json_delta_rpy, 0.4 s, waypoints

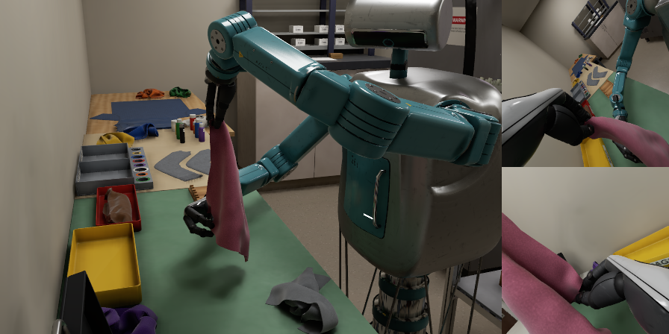R 510 5 130, -13 99 -10, 99 13 0, 0, tips 14 41 125, 24 49 125, 4 51 126. L 493 10 367, 11 -14 -98, 1 99 -14, 0, tips 15 -43 122, 21 -53 124, 5 -52 124. Base. Camera 704 983 589, -27 -91 -31, -96 28 0

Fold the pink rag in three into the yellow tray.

{"right": {"position": {"x": 1.7, "y": -1.0, "z": 0.9}, "rotation": {"roll": -0.4, "pitch": 0.2, "yaw": 0.0}, "grip": 0.01, "thumb": {"thumb_x": 3.2, "thumb_y": 22.9, "thumb_z": -9.5}, "index": {"index_x": -4.9, "index_y": -13.6, "index_z": -6.2}, "middle": {"middle_x": 0.4, "middle_y": -8.0, "middle_z": -4.1}}, "left": {"position": {"x": 0.0, "y": 0.0, "z": 0.1}, "thumb": {"thumb_x": 1.5, "thumb_y": -13.2, "thumb_z": -5.7}, "index": {"index_x": -0.9, "index_y": 9.3, "index_z": -4.0}, "middle": {"middle_x": 0.1, "middle_y": 3.5, "middle_z": -1.7}}, "base": {"forward": 0.0, "left": -0.1, "turn_left": 0.0}}
